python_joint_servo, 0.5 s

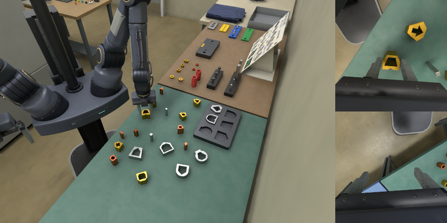R joints -11 1 -11 113 -22 67 9, 352 -273 240, 0 0 -100, 0 100 0, 110. L joints -2 24 -16 141 -48 18 8, 275 250 38, 0 0 -100, 44 90 0, 46. Torso joints 535. Base. Camera 950 -57 807, -58 38 -72, 55 83 -1
right.servo_j([-0.194, 0.019, -0.195, 1.974, -0.376, 1.175, 0.150])
right.gripper.move(0.110)
left.servo_j([-0.027, 0.411, -0.273, 2.455, -0.843, 0.315, 0.135])
left.gripper.move(0.046)
torso.move(0.535)
base.move(0.000, 0.000, 0.000)

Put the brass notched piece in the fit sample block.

right.servo_j([-0.194, 0.018, -0.195, 1.976, -0.376, 1.175, 0.150])
left.servo_j([0.022, 0.306, -0.192, 2.445, -0.738, 0.427, 0.033])
left.gripper.move(0.032)
